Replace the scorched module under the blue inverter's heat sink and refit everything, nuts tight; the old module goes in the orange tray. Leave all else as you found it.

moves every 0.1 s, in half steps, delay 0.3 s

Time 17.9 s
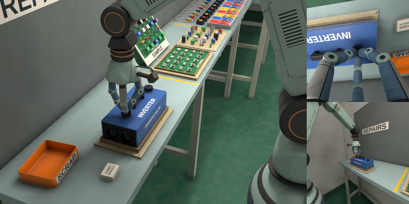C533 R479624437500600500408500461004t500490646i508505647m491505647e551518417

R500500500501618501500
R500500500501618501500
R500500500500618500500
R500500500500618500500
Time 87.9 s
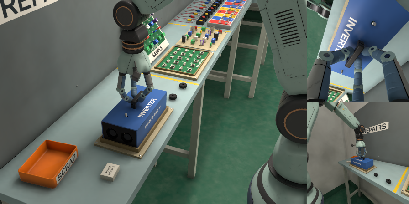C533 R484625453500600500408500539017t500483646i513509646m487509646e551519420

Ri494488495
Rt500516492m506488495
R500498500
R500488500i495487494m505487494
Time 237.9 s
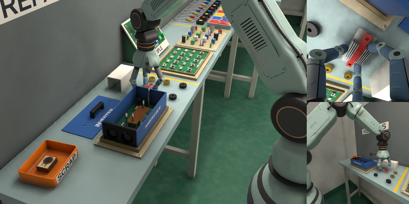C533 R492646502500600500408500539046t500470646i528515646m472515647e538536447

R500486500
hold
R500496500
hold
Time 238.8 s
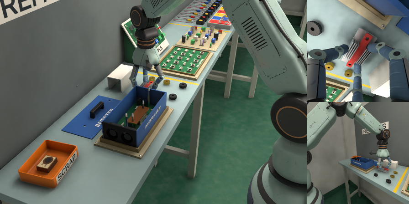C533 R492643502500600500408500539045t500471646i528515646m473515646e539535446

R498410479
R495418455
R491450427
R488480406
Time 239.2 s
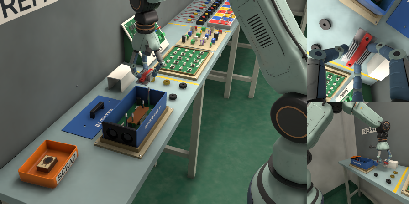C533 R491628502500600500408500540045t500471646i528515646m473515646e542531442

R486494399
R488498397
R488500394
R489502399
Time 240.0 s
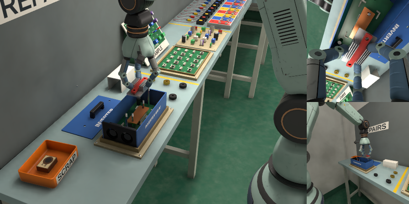C533 R487620462500600501408500539045t500471646i528515646m473515646e552519422

R500518500
R501506501500498500500
hold
hold
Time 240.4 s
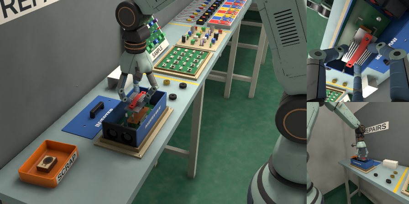C533 R486627455500600500408500539045t500471646i528515646m473515646e551519420

hold
R499502499
R499506499497502500500
R499508499
R500508500
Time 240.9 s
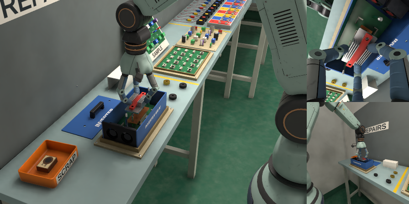C533 R486627455500600500408500539045t500471646i528515646m473515646e551519420

R501510499
R500510500
R500510500
R500510500
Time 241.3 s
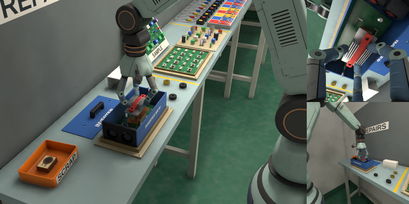C533 R486629455500600499408501539045t500471646i528515646m473515646e550520421

R500510500i487495496m514496495
R500510500
R500510500
R500508500
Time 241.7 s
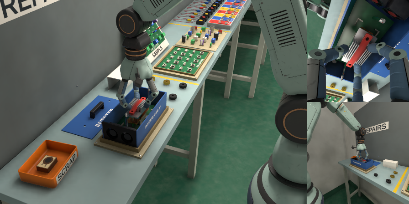C533 R486632455500600499408501539045t500471646i528515646m473515646e549520422

R500508500
R500510500
R500510500
R500510500
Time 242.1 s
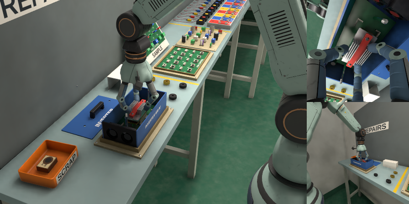C533 R486634455500600499408500539045t500471646i528515646m473516646e548521422

hold
hold
Ri486496496
hold
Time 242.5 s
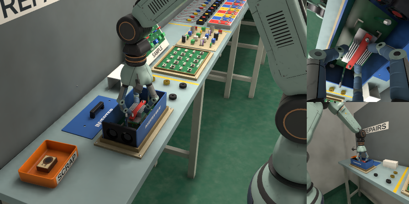C533 R486636455500600499408500540045t500471646i528515646m473515646e547521423

R500502500t500505498i489497497m510496497
Rt500502499i496499499m504499499
Rt500499500i501500500m499501500
Rt500497500i503501500m497502500
Rt500496500i503502500m497502500
hold
Rt500497500i501501500
Rt500497500m499501500
Rt500497501
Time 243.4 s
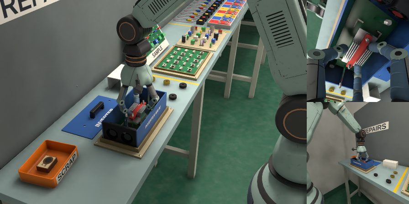C533 R486636455500600499408500539051t500468646i531517646m470517646e546521423

R500496500i500501501
R500492500
R500478500m499500500
R500462503t500505500i495497500m504497500
R505444512500494500500m508495500
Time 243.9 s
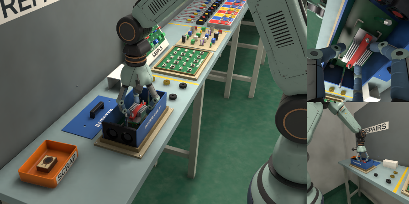C533 R486636455500600499408500539057t500464646i532518646m469518646e547521423

R510432528500486500500t500505500m505497500
R521452554500474500500t500505500i495497499m504498500
R530480581500462500500t500505500i496498500m503499500
R536496594500456500500t500502499i496498498m504498499
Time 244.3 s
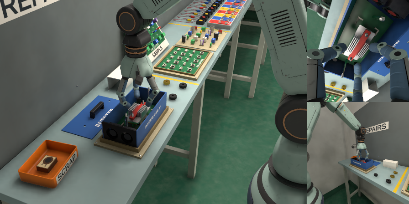C533 R486628456500600499407500538050t500467646i529517647m471516646e550519421

R536500597500454500500t500502500i498499500m502499500
R537500596503454500500t500504499i495497499m504498499
R537500596503454500500t500499501i501501501m499501501
R537500596501454499500t500503499i496497499m505497499
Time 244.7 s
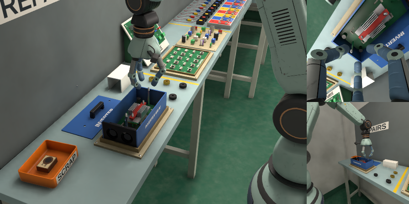C533 R492622472500600499401500513040t500472646i524514646m476514646e552519424

R536502597500454500500t500499501i502501501m498501501
R536502594501456501500
R536506592503456500500
R533526583503458500500
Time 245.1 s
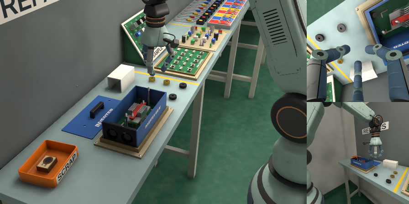C533 R500621493500600499402500479036t500473646i522513646m478513646e550522433

R528552574501464501500
R516570544500478500500
R508578518501492499500
R502562504503498500500
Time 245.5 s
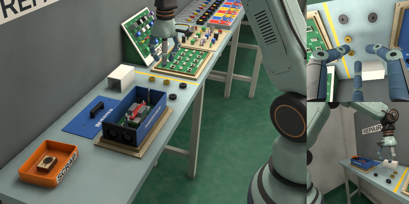C533 R508624512500600499415500448038t500473647i523513647m477514647e549528444

R500540500
R500520497
hold
R500500500
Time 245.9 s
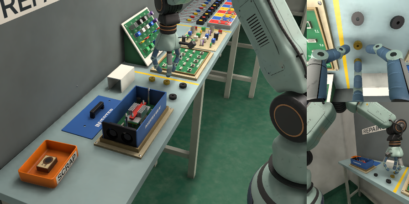C533 R510639519500600500420500440038t500473647i523513647m477514647e546534452

hold
R500502500
R500516500
R500530500
R499534501
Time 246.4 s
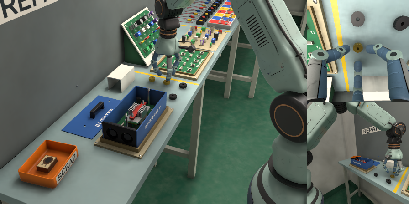C533 R510641519500600500420500440038t500473647i523513647m477514647e546535453

R500528500
R500516500
R500506500
hold
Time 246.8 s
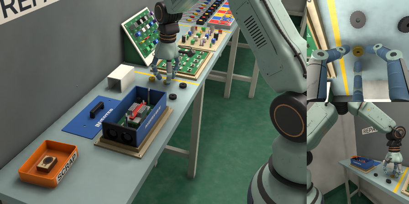C533 R510646519500600500420500440038t500473647i523513647m477514647e544537454

Rt500507500i495497500m505497500
Rt500503499i498499499m502499499
Rt500506498i493496498m507496498
Rt500505500i496498500m504497500
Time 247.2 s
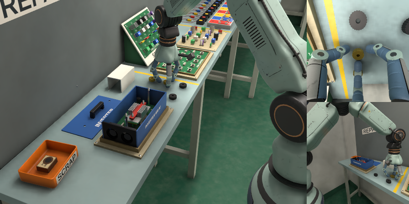C533 R510649519500600500420500440038t500473647i523513647m477514647e544538455

Rt500504501m503498501
Rt500503501i498499501m502499501
Rt500504500i496498500m504498500
Rt500502499i498499499m502499499
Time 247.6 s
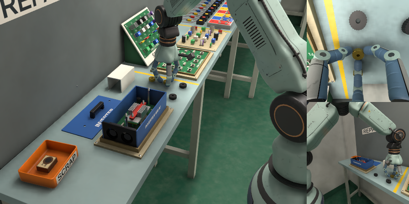C533 R510649519500600500420500440026t500480646i518510646m482511645e544538455

Rt500505498i494496497m506496497
Rt500508496i490494495m509494495
R500498500
R500494500
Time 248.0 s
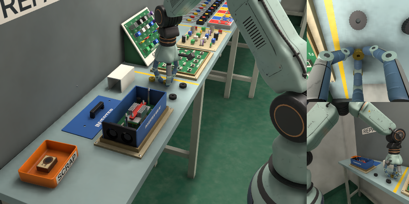C533 R510649519500600500420500440022t500482647i517510647m483510647e544538455

R500490500i491494495m509495495
R500492500m510495495
Rt500508496
Ri490494494
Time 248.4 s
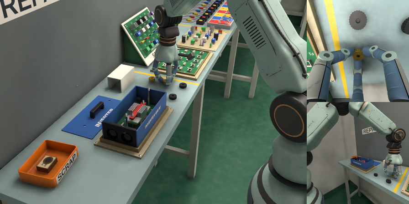C533 R510648519500600500420500440020t500483646i516509646m484509646e544538455

hold
R500496500i489494494m510494495
R500482500t500509496
R500464500m510493495
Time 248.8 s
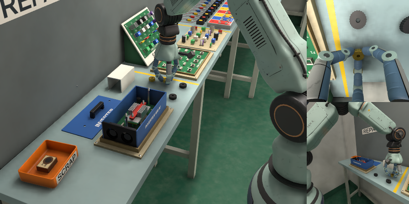C533 R510647519500600500420500440019t500483646i516509646m485509646e544537455

R500438500i488493494
R499418499m511493494
R494410486500496500500
R488416468500492500500t500510496m512493494
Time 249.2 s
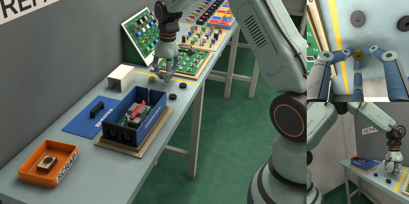C533 R510643519500600500420500440019t500483646i516509646m485509646e545536453

R477442442499488499500
R469474418499484499500
R463492407500482500500
R463498404500480500500
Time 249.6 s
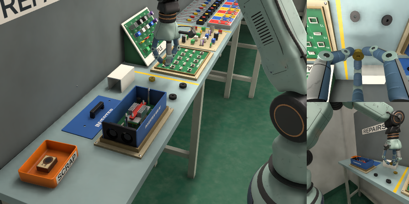C533 R509625516499600501422500437019t500483646i516509646m484509646e549529446

R464500406499480499500
R464500403497480500500
R463500404499480501500
R464500406499480501500
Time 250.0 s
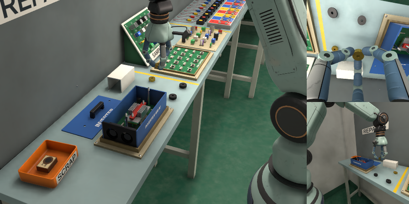C533 R502621496500600501431501428019t500483646i516509646m485509646e550523434

R464500406499480499500
R464500406499480499500
R464498406499480501500
R466502407499480501500
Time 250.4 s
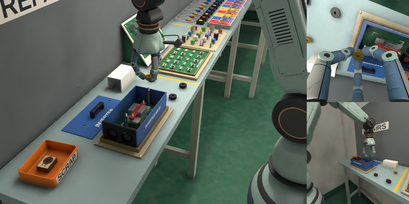C533 R493621475500600501443500418019t500483646i516509646m485509646e552519425

R471520422499484501500
R476538440497488500500
R486540468
R495532490
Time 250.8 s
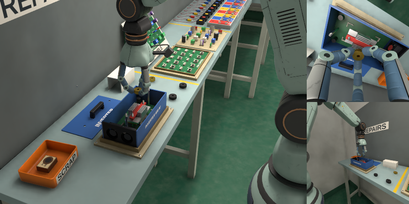C533 R486621455500600501456501410019t500483646i516509646m485509646e553518419

R501518499
hold
hold
hold
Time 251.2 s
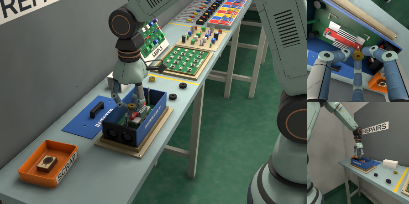C533 R482629446500600500461500408019t500483646i516509646m485509646e549519419

R501504501
R501508501
R500510500
R500508500
